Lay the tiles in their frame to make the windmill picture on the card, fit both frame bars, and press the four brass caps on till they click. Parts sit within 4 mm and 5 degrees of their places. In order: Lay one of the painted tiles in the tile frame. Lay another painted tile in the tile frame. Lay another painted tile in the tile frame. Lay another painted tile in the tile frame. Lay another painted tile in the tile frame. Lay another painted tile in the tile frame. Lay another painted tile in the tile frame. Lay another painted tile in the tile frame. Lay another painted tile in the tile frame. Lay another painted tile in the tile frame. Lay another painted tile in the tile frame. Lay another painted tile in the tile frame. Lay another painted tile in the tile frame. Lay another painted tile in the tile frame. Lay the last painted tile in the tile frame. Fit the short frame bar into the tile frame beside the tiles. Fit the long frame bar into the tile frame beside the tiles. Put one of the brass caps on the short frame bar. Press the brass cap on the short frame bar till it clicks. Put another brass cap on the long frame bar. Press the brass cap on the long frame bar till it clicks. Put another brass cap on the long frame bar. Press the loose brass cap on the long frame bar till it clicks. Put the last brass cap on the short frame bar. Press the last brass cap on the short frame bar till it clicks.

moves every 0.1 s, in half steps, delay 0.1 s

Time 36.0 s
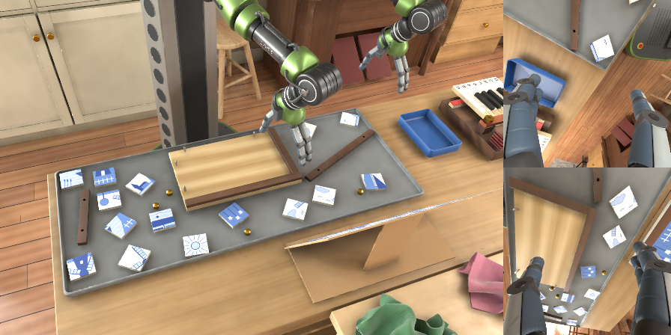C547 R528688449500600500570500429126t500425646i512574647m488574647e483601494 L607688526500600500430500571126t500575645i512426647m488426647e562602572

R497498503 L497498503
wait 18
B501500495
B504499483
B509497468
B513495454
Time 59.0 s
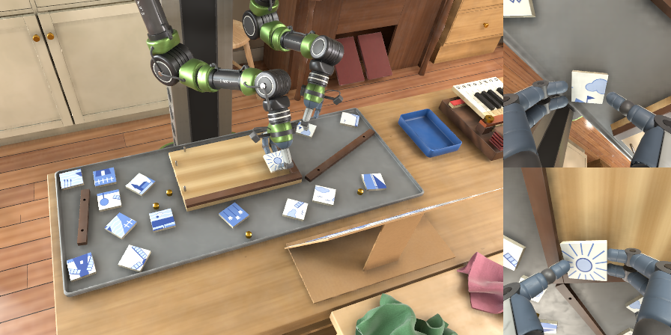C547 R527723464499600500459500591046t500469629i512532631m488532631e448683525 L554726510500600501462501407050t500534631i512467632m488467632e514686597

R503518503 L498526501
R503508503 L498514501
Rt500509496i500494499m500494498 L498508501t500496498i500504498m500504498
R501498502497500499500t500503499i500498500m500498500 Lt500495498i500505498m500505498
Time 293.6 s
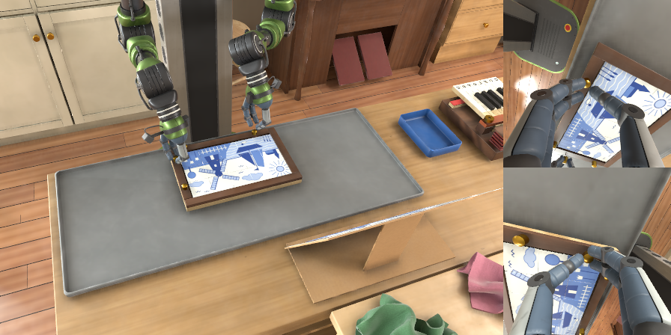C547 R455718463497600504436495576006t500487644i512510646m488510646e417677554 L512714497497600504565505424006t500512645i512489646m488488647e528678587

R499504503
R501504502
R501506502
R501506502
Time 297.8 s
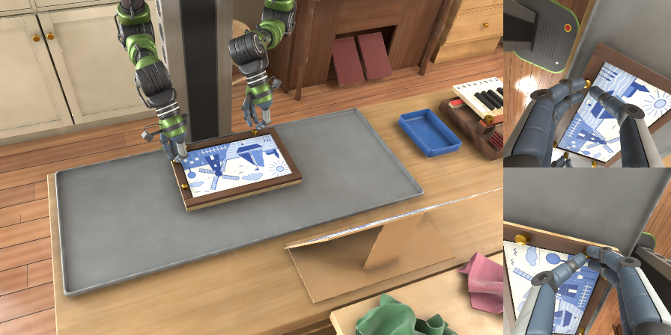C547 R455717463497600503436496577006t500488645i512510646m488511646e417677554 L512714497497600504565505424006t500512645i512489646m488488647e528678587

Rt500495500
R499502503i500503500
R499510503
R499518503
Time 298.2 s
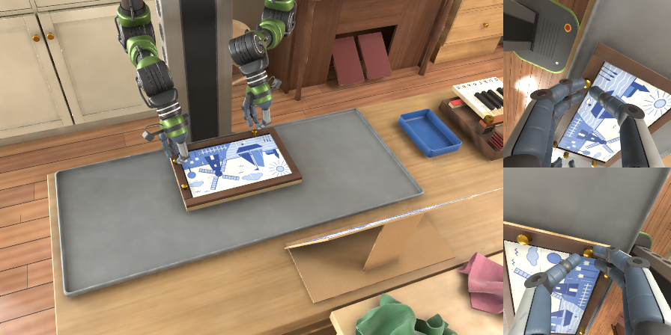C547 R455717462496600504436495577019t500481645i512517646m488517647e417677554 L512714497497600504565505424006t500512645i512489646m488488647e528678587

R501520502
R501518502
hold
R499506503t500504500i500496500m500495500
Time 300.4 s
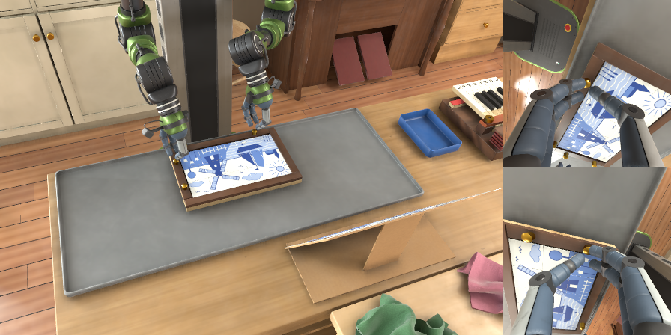C547 R455714462496600504436495577007t500488646i512512647m488511646e418678553 L512714497497600504565505424006t500512645i512489646m488488647e528678587

Ri500501500
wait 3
R501496502t500494500i500505500m500506500 L503498501t500506500i500494501m500494500
R501494502t500486500i500514500m500514500 L509494503500496500500t500515500i500485501m500486500
R500486500t500479499i500521500m500521500 L524486503500492500500t500522500i500479500m500480500
R498480501t500476499i500523500m500523500 L543478503500486500500t500524500i500478500m500478500
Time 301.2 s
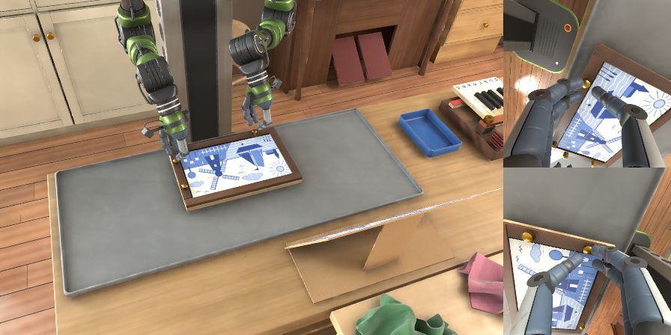C547 R455713462496600504436495577024t500478646i512520647m488520646e418678553 L513714497497600504566505425024t500521646i512480647m488480647e528678587

R498470501t500483500i500517500m500518500 L560470504500480500500i500482500m500482500
R499464498i500510500 L573464506500474500500
R499460498 L582462505499472498500
R499458498500502500500t500499500 L583460505499470498500
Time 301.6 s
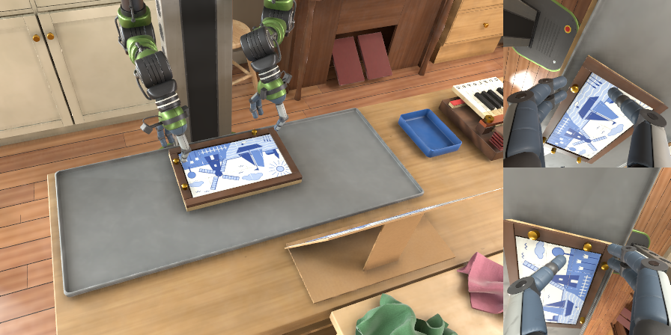C547 R455708462496600503436495577064t500459646i512540647m488540647e419678551 L524708497496600504575506434064t500541646i512460647m488460647e527678587

R498458501 L583460505499470498500
R497458499 L583458505499470498500
R499460498 L583458505499472498500
R499460498 L582458505500474500500
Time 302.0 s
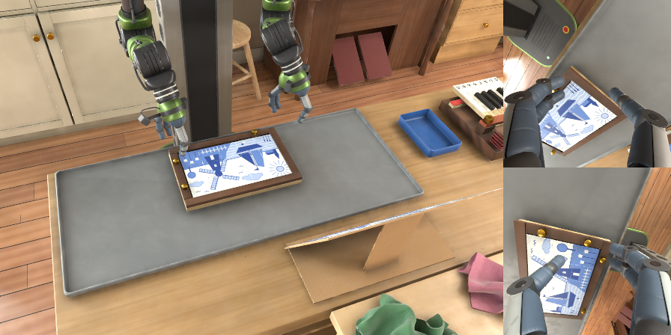C547 R455702462497600503436495577066t500458646i512540647m488541646e419678548 L537702497495600503584505447065t500542646i512459647m488459647e526678585

R500464500 L573464506502476499500
R498470501 L561470506502480499500
R498480501 L539480504501486497500
R498488501 L522488503499492498500
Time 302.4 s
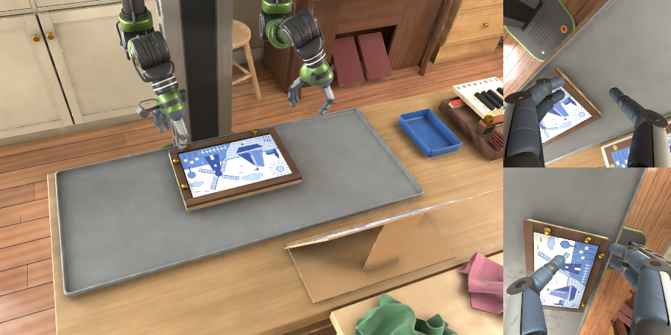C547 R455695461497600503436495577066t500458646i512540647m488541646e421678545 L551695498494600502592506461065t500542646i512459647m488459647e526679578

L509494501
hold
hold
hold
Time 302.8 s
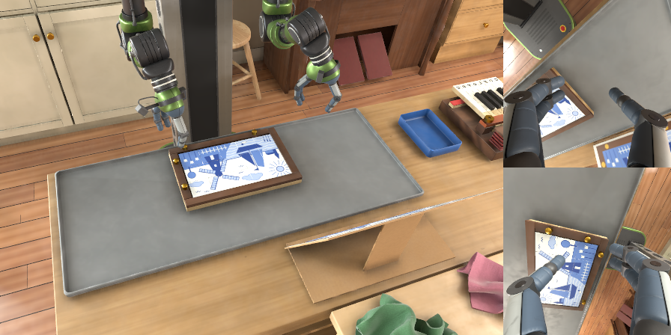C547 R455694461497600504436495577066t500458646i512540647m488541646e421678544 L553694498495600502593505464065t500542646i512459647m488459647e526679578

hold
hold
hold
hold
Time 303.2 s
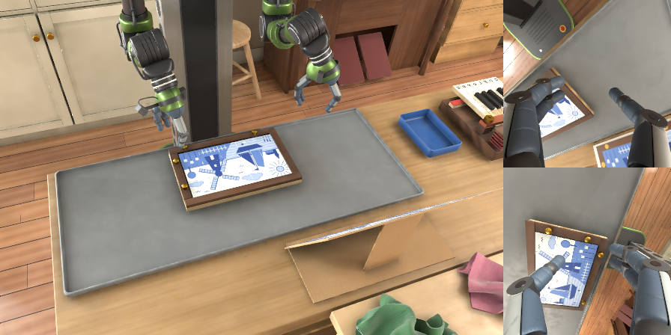C547 R455694461496600504436495577066t500458646i512540647m488541646e421678544 L553694498495600502593505464065t500542646i512459647m488459647e526679578

hold
hold
hold
hold
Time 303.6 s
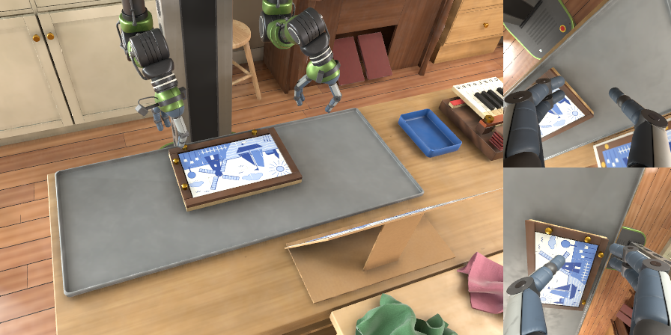C547 R455694461496600504436495577066t500458646i512540647m488541646e421678544 L553694498495600502593505464065t500542646i512459647m488459647e526679578

done
